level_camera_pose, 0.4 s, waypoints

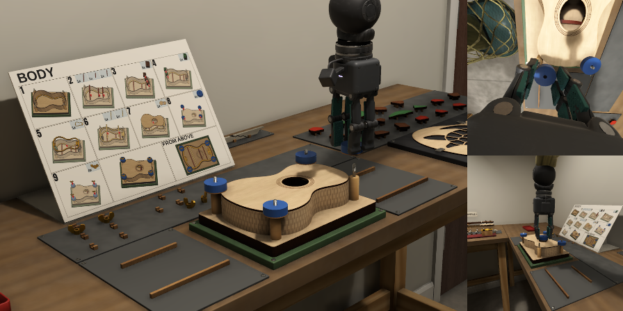R 197 414 1260, 0 100 0, -47 0 88, 37. Base. Camera 1437, -1 33 94, 100 4 0
R549603565500600500453500588037 B500500500

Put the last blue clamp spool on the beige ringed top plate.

R550605561500600499452501588028
